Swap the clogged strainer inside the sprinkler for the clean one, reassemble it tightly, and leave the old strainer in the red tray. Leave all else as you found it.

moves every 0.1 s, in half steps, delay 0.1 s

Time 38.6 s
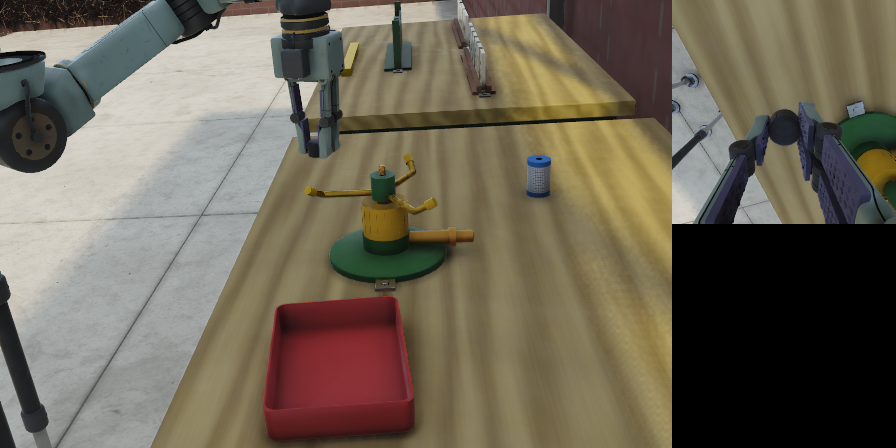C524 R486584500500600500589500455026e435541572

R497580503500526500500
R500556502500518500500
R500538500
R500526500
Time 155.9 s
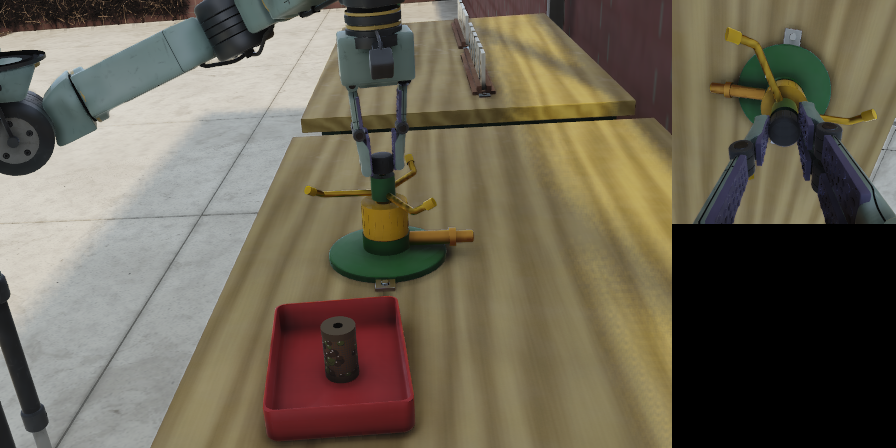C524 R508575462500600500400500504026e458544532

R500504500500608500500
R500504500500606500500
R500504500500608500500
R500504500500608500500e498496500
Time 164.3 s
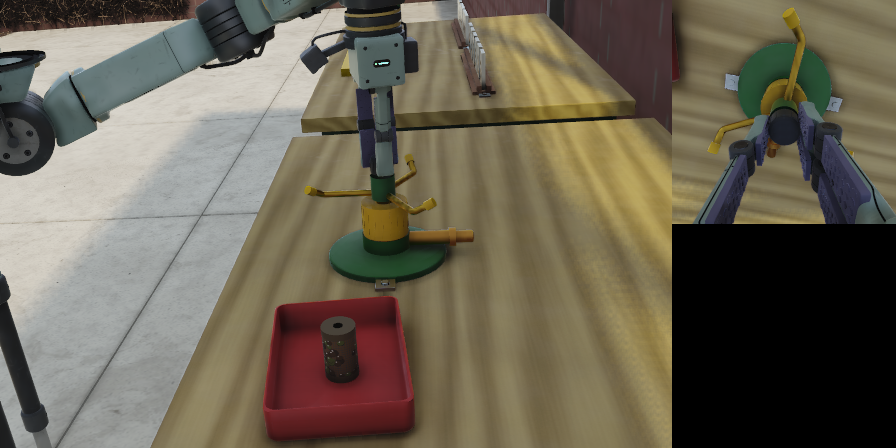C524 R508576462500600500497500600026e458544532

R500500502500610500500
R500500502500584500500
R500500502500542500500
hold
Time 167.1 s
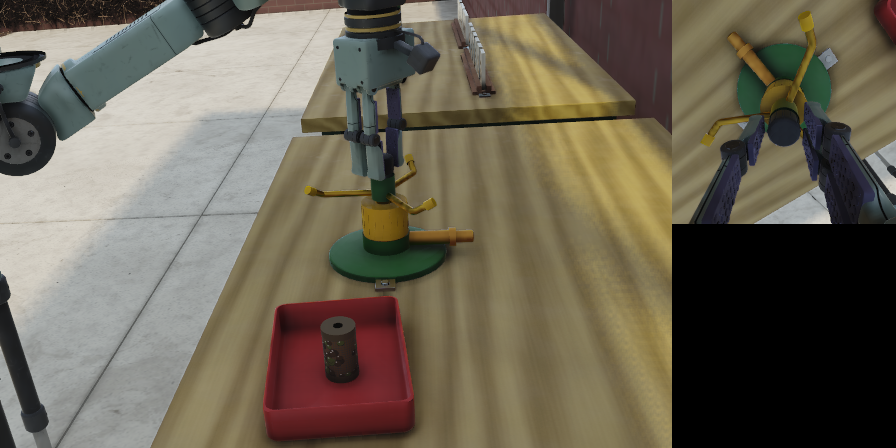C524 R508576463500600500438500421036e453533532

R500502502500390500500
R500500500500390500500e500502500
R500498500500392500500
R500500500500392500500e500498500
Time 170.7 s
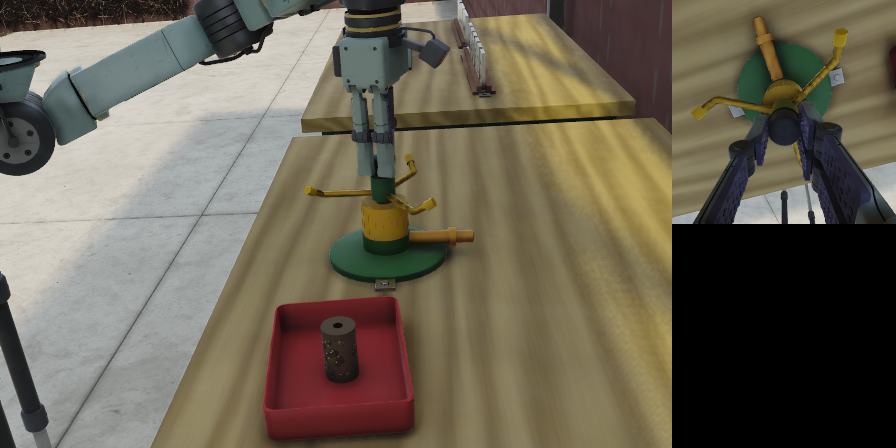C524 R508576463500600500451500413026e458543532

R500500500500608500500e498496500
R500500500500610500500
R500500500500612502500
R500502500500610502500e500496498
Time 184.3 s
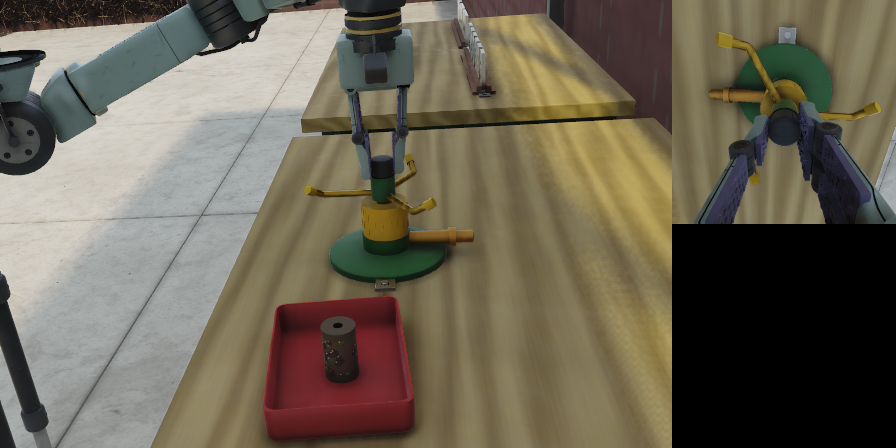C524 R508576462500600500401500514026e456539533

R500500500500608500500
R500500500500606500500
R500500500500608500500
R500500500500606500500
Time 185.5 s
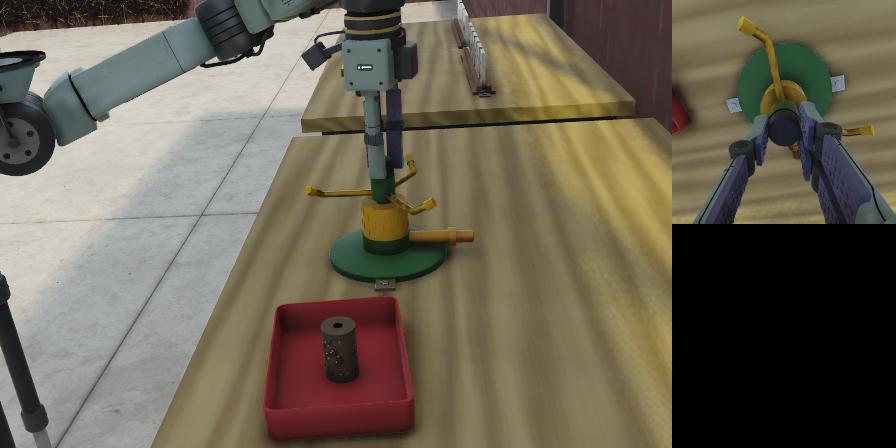C524 R508576462500600499529501596026e458544533

hold
R500500500500502500500
hold
R500500500
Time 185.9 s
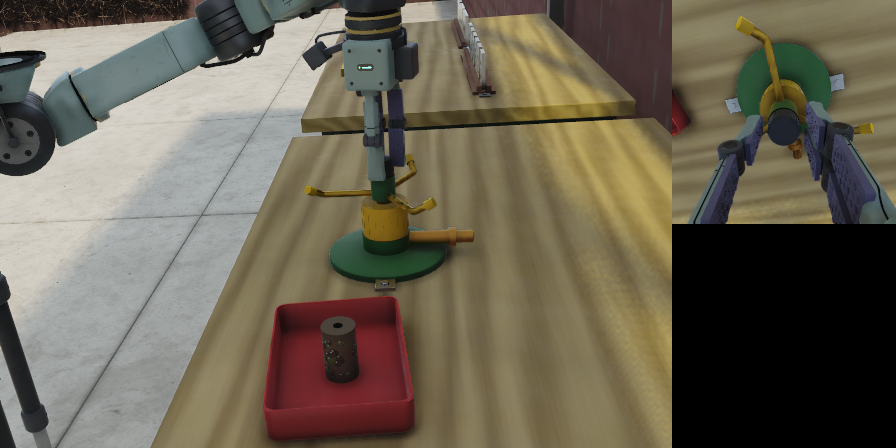C524 R508576463500600500530500595040e458543532

hold
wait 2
R500488500
R500470500500500500540
R497446497499500496540
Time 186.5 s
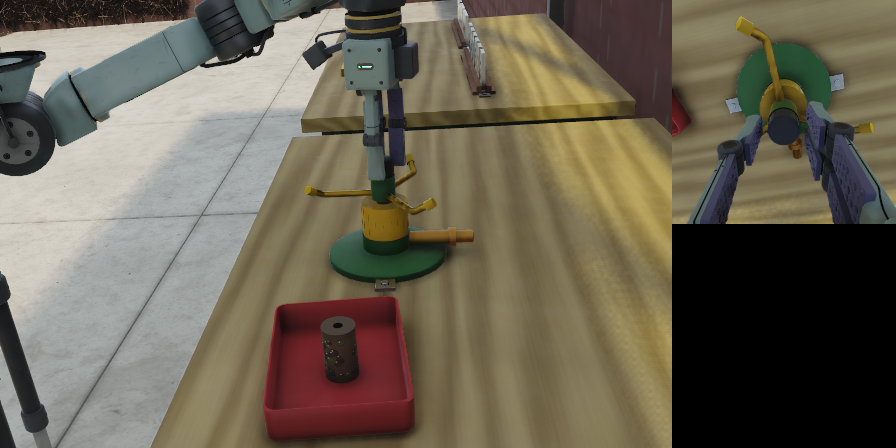C524 R508576463500600500530500595040e458543532

R492428493498500492540
R483426485494500483540
R475440477488500472540
R472458473487500466500
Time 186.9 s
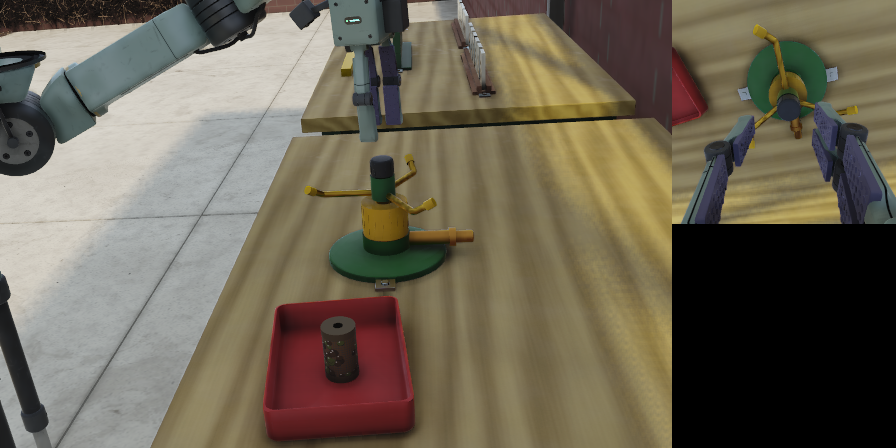C524 R506562461507600498530500595059e455536531

R470470474487500466500
R469478472487500468500
R469482472487500468500e489500533
R472486473487500470500e499514525
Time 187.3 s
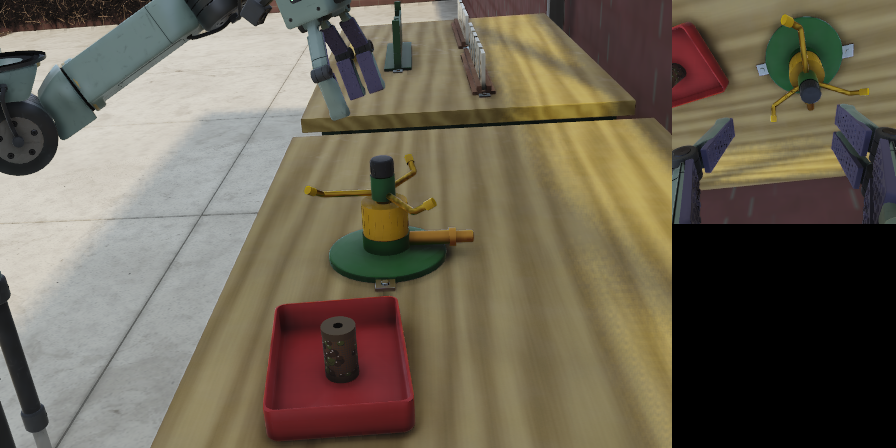C524 R499554455532594488530502595090e450532540

R477488478488500474500e500514518
R482490483492500481500e501510512
R490492490495500487500e505512503
R495496495
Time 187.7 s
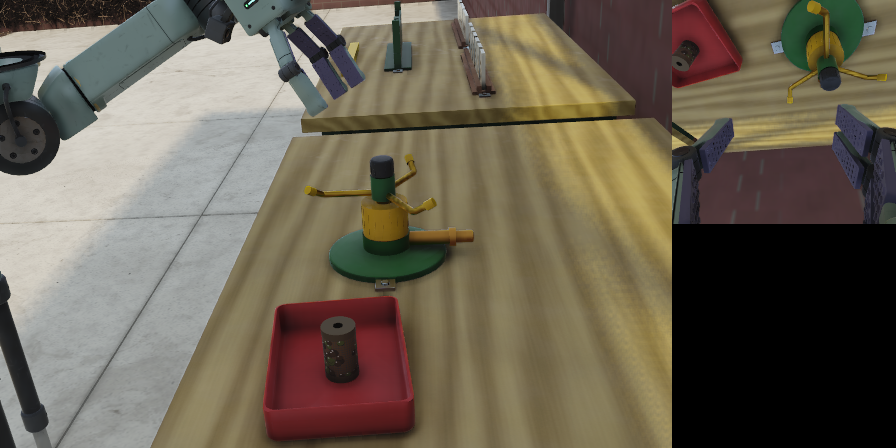C524 R494551450550584481531503595090e450534544

hold
R500500500
hold
hold
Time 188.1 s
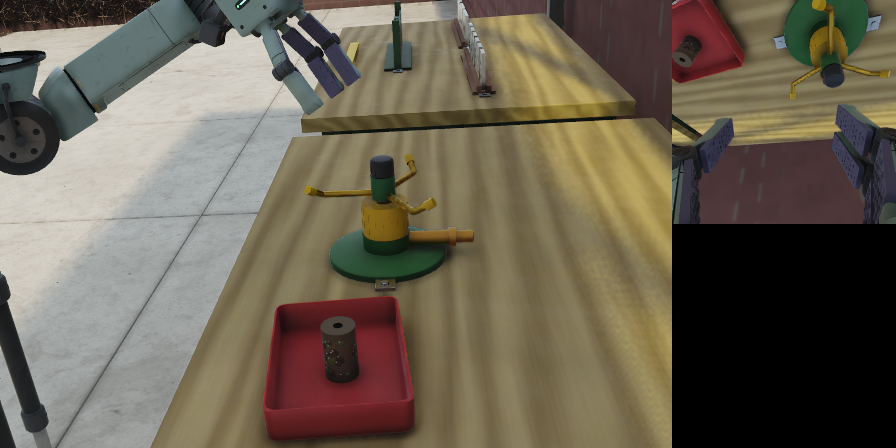C524 R493551449553583480531503595090e451535544

hold
hold
hold
hold
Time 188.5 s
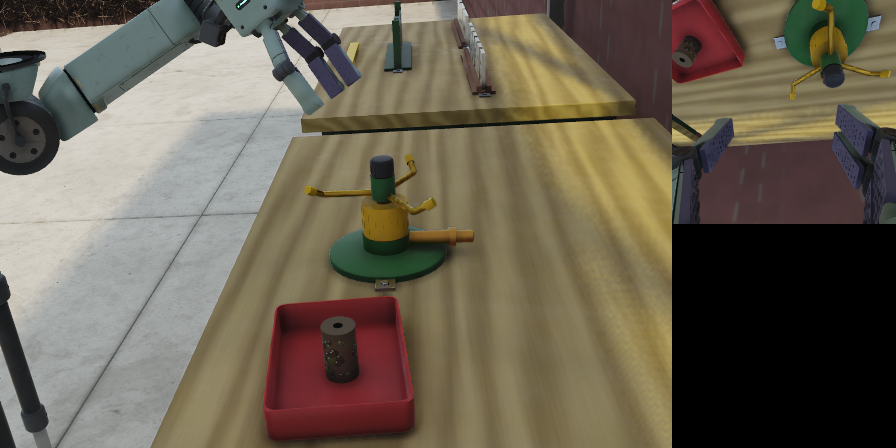C524 R494551449552583480531503595090e451535544

hold
hold
hold
hold
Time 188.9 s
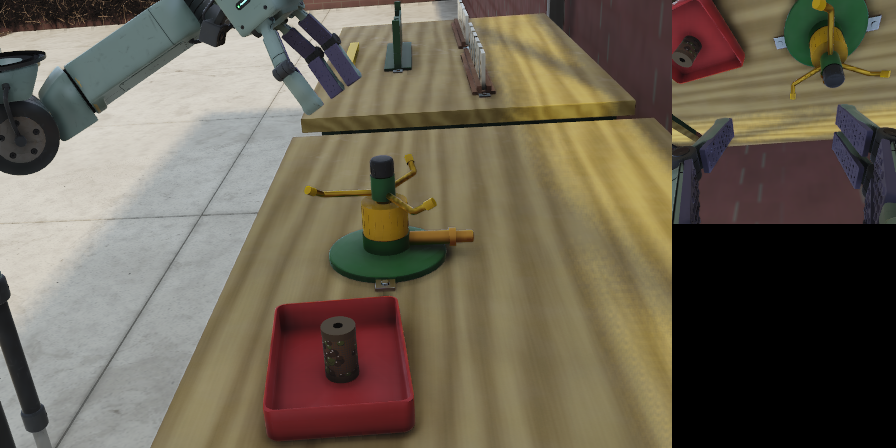C524 R494551449552583480531503595090e451535544

done
